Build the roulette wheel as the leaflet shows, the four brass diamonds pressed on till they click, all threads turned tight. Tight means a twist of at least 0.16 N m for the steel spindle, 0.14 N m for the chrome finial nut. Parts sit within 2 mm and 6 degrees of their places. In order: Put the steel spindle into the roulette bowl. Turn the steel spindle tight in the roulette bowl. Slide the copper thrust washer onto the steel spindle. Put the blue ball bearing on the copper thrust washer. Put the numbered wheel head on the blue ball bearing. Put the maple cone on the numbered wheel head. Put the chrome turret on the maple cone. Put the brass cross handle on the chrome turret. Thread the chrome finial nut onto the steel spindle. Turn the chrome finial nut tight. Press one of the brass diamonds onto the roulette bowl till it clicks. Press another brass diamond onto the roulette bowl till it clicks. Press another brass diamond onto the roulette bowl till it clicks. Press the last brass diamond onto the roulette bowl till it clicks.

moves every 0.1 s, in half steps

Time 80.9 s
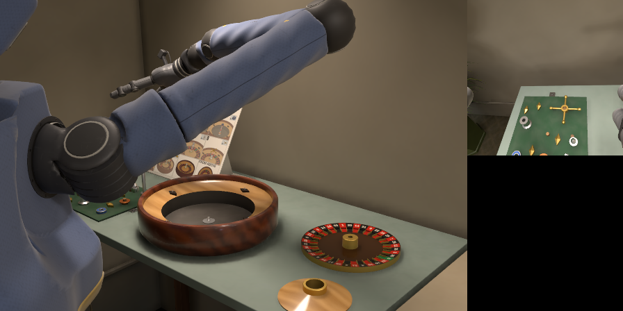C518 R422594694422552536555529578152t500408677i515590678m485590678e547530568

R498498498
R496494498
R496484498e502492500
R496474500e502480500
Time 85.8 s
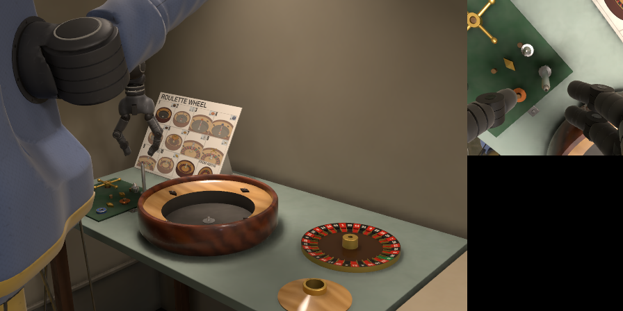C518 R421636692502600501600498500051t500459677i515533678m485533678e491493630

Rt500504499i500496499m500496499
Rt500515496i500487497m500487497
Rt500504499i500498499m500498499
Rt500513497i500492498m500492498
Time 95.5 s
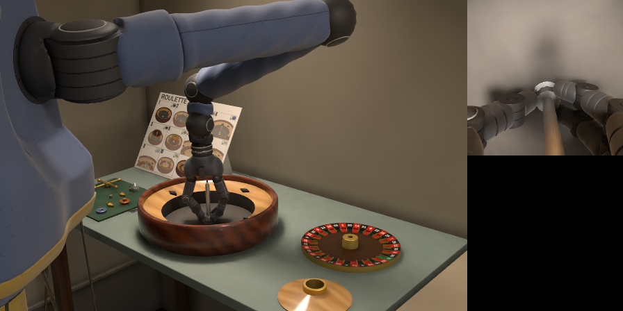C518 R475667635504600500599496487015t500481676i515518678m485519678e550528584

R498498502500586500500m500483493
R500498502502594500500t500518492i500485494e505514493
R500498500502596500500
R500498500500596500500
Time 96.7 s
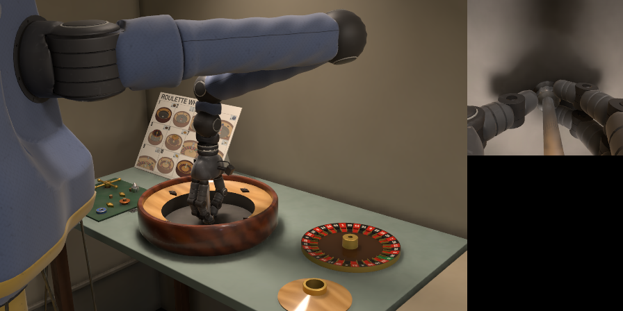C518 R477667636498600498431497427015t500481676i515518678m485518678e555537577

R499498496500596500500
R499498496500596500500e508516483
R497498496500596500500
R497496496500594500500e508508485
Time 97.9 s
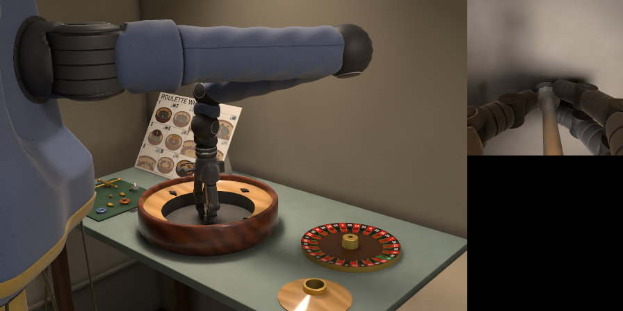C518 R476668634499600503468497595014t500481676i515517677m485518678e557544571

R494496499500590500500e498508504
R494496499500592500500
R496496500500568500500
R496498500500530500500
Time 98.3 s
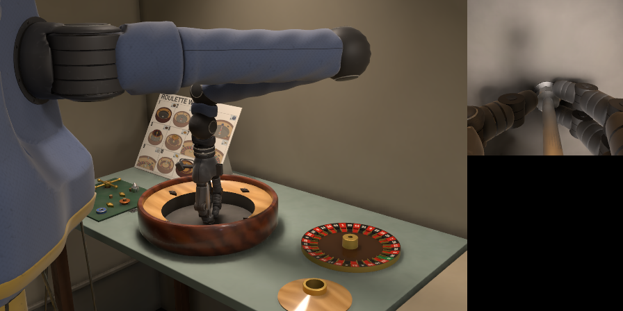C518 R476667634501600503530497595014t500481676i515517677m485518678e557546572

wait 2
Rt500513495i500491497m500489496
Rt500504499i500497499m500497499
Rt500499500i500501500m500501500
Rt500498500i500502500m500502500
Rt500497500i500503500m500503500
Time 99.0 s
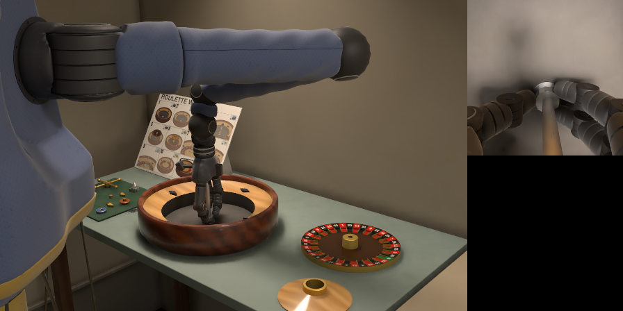C518 R476668634501600503533497595020t500478676i515519678m485521678e556546573

Rt500497500i500503500m500503500
hold
Rm500502500
R498498498500490498500m500501500
R500496496500458500500i500501500e503494492
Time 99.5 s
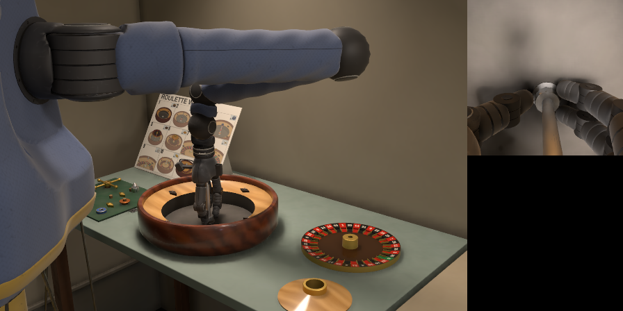C518 R476668634502600503529497596024t500476676i515522678m485523678e556546573

R500496498500426500500i500502500
R500496498500412500500t500499500e505494489
R500498498500410500500m500501500
R500496500500410500500e505488493
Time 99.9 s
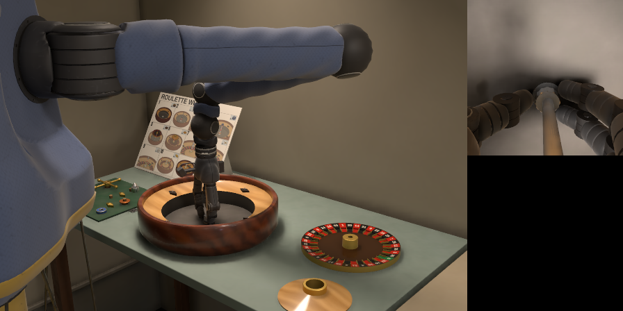C518 R476668634499600503468497595026t500475676i515523678m485523678e557544571

R500496500500410500500
R500496500498410500500
R500496502498408500500e500490502
R500498502500406500500
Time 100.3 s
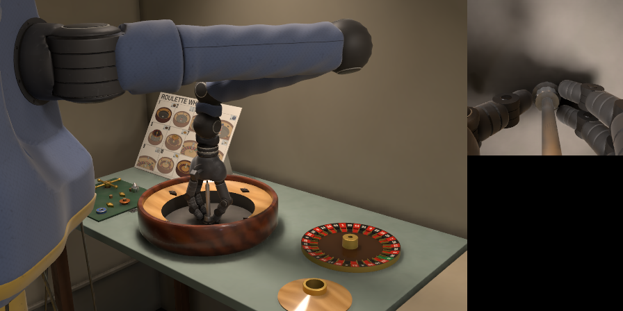C518 R477667635498600501415497552027t500475676i515523678m485524678e557542572

R498498500500406500500
R498498500500406498500
R498496502500406498500e495486511
R498496502500406500500
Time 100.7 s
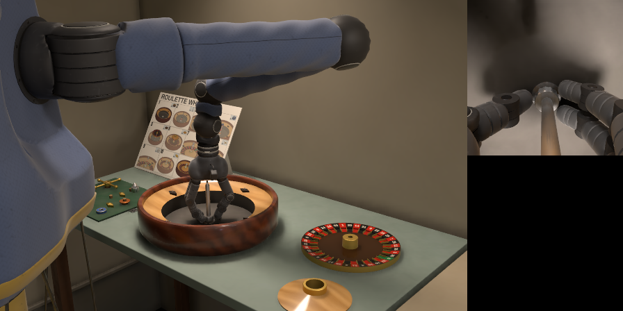C518 R477668635498600500402498483027t500475676i515524678m485524678e556540574

R498496502500406500500
R496498500500406500500e495488511
R496496501500406498500
R496496501500406498500
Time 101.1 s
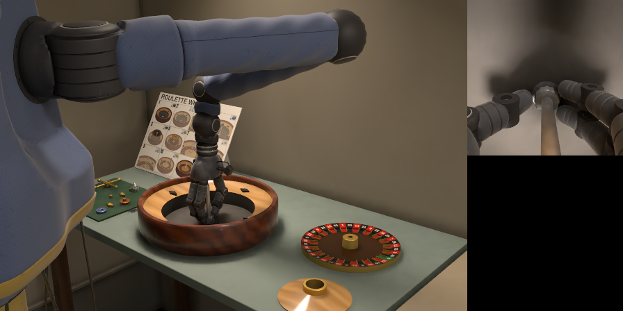C518 R477667636499600498445498417027t500475676i515524678m485524678e555537577

R496496500500404500500e493490511
R494496499500402500500
R494498497500404500500
R496496498500404500500e495488507
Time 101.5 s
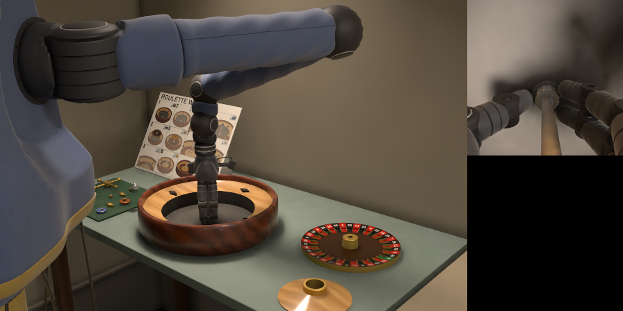C518 R476667636500600498507498400027t500475676i515524678m485524678e553535579

R496496498500406500500
R496496498500406500500
R494498497500406500500e498492504
R494498497500406500500
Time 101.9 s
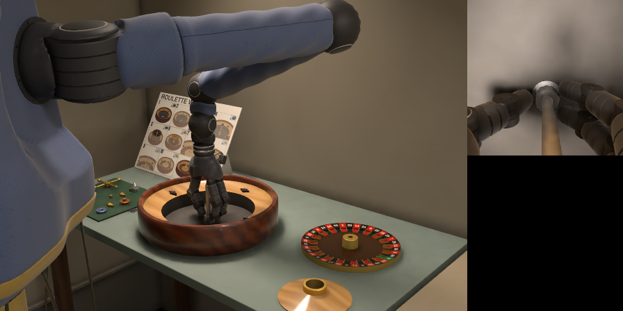C518 R476667635502600499577498437027t500475676i515524678m485524678e552532581

R496496498500406500500e495486505
R499496496500428500500
R498498498500466500500
hold
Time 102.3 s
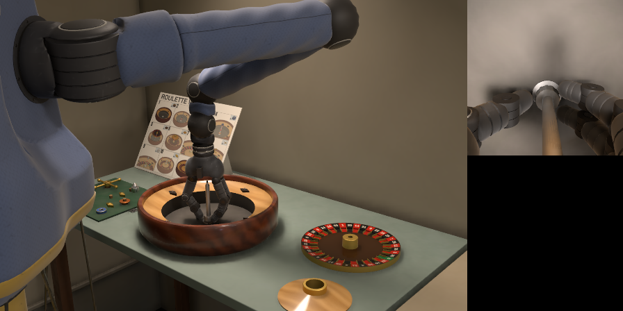C518 R476667635502600500597498474027t500475676i515524678m485524678e551529582

hold
hold
R496496498t500505500i500496500m500495500
hold
Rt500505500i500496500m500495500
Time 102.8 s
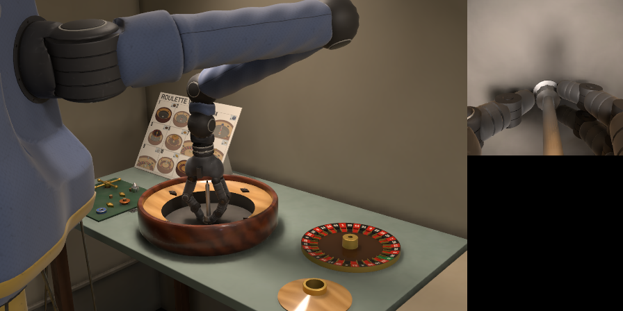C518 R475667635502600500596498474023t500477677i515522678m485522678e551529582

Rt500502500i500501500m500495500
Rt500503499i500498499m500497499
Rt500510496i500492497m500493497
Rt500514494i500489496m500490496
Ri500490497
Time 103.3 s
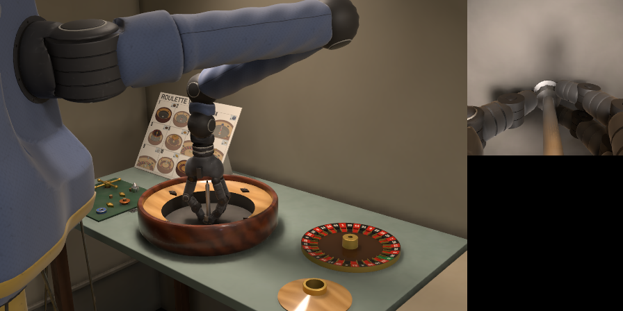C518 R475667635502600500596498473016t500480676i515520677m485518678e551530582

R498496500500520500500t500513495i500490497
R500496500500558500500
R500496500500586500500t500513495i500490497m500491497e503512494
R500496500500594498500t500514495i500490497m500490497
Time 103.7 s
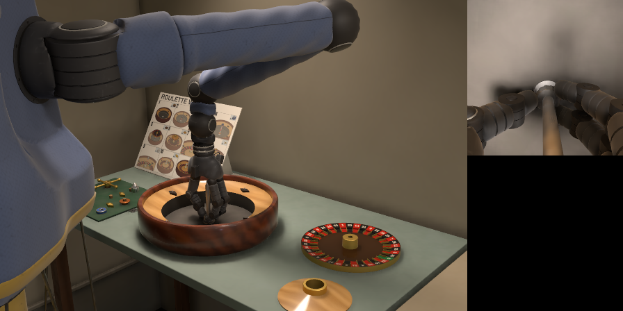C518 R475667635501600499579498439015t500481676i515519677m485517677e552531581

R500496500500594498500t500517493i500488496m500489496
R500496500502594500500t500518492i500487495m500488495e508512487
R500496498502594500500
R500496498500594500500
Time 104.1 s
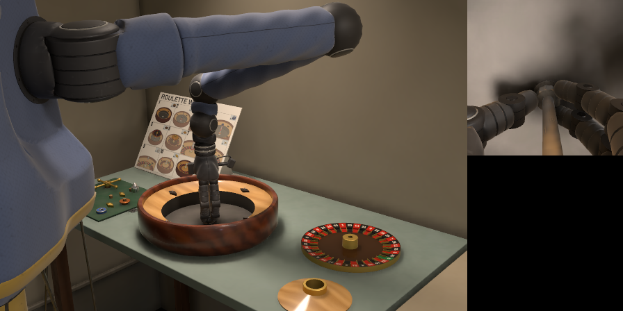C518 R476667636500600499511499401014t500481676i515519677m485517677e553534580

R500496498500596500500
R500496496500596500500
R500496496500594500500e505510489
R499496496500594500500
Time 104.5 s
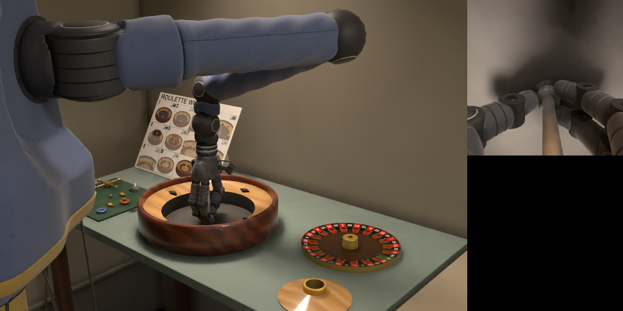C518 R477667636499600499442498419014t500481676i515518677m485517677e555537577

R499496496500594500500
R499496494500594500500e508512485
R497496494500594500500
R497496494500594500500
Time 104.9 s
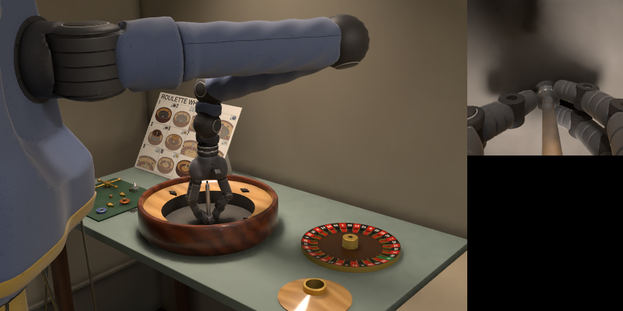C518 R477668635498600500403498478014t500481676i515518677m485516677e556539574

R497496494500594500500e505508489
R495496493500594500500
R495496495500594500500
R495496495500594500500e503512492
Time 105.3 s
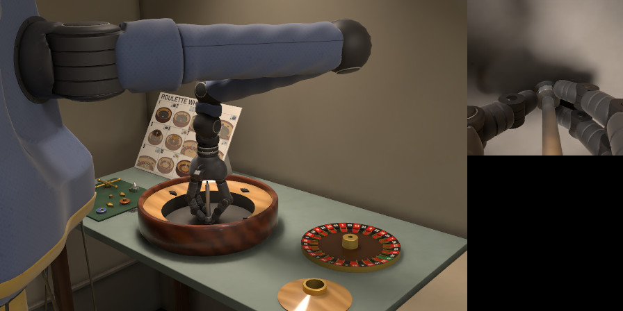C518 R477668635498600501408498540014t500481676i515518677m485517677e557542572

R493496495500592500500
R493496495500590500500
R492496497500590500500e502508496
R492496497500590500500e498506502
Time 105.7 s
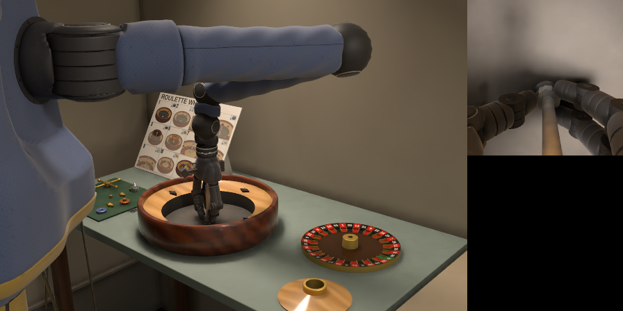C518 R477668634500600502464498593014t500481676i515518677m485517677e557544572

R492496497502590500500e500510496
R492496499502590500500e500512496
R492496499500588500500e498512502
R494496499500560500500e500504500
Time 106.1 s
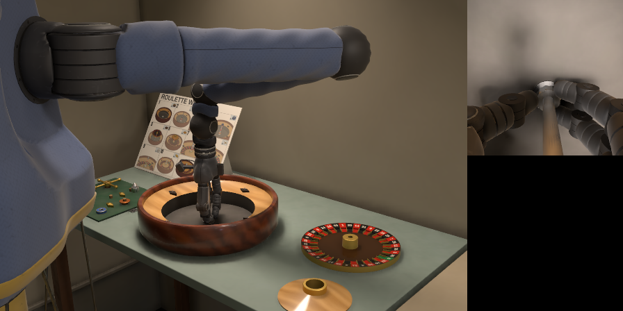C518 R476668634501600502528498596014t500481676i515518677m485517677e556546573

hold
R496496500500504500500
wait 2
Rt500515494i500489496m500490497
Rt500506498i500495499m500496499
Rt500499500i500501500m500501500
Rt500498500i500502500m500502500
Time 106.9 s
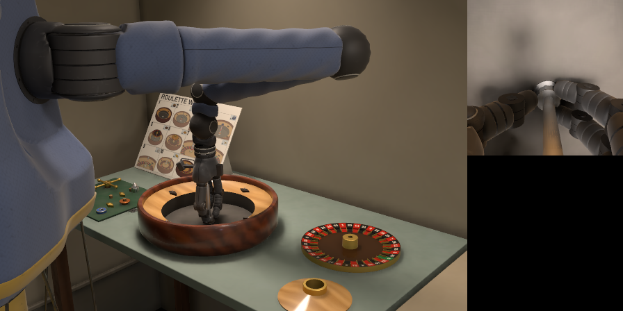C518 R476668634501600502533498594016t500480676i515519678m485518678e556545573

Rt500497500i500503500m500503500
hold
R496498500i500502500
Ri500500499
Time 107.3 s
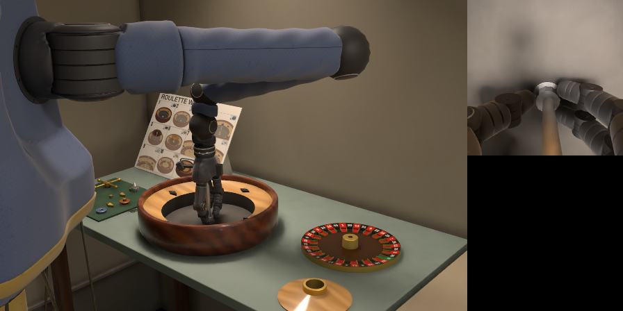C518 R476668634501600502533498594022t500477676i515522678m485521678e556545573

R498498498500496500500m500501499
R498496498500468500500
R498496498500432500500
R500498498500414500500i500500501e500494496
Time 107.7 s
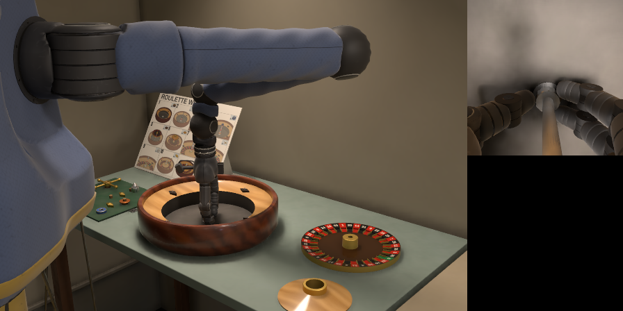C518 R476668634500600502499498600022t500477676i515521677m485522677e557545572

R500498498500410500500
R498496500500410500500m500499500
R500496500500410500500t500499500i500501500m500501501e503494494
R500498500500410500500
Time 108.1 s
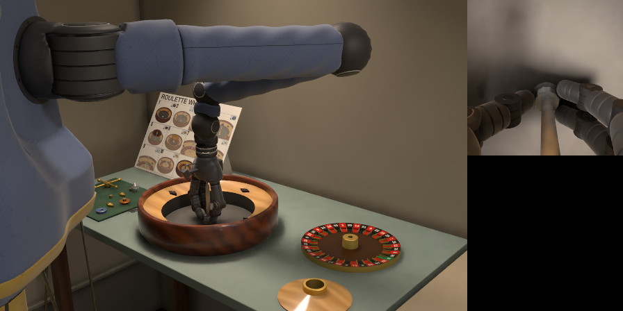C518 R476668634499600502442498581022t500477676i515522678m485522677e557544572

R500498500500408500500e500488500
R498498500500408500500
R498494502500406500500t500499500
R498496500500406498500i500501500m500501500e500490504
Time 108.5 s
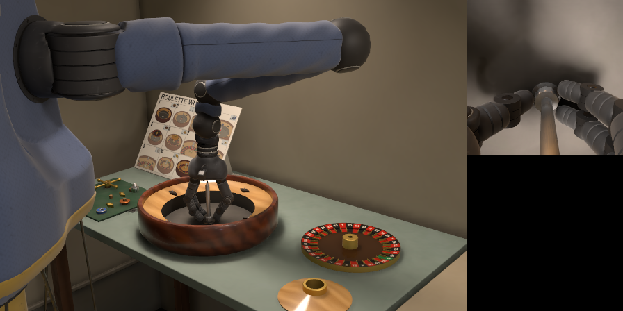C518 R477668635498600501403498524024t500476676i515523677m485523678e557541573

R498496500500406500500t500499500
R498496500500406500500t500499500
R498498502500406500500e497488508
R496498501500406498500
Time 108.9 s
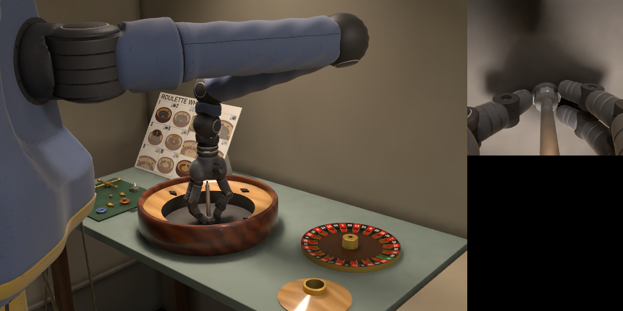C518 R477668635498600499411498454026t500475676i515523677m485524678e556539575

R496496501500406498500
R496496500500406500500e497490506
R496496500500406500500
R496498500500406500500
